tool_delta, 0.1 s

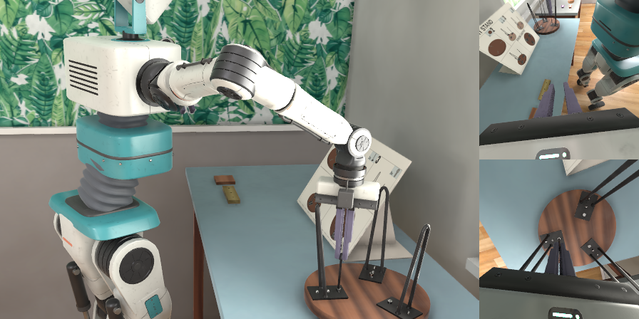R 242 542 1099, 0 100 0, 96 0 -28, 4. L -166 378 1819, 34 71 -62, -88 0 -48, 24. Base. Camera 666, 1 29 96, 100 -3 0

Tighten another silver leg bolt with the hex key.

R500500501500500555496 L500500500 B500500500
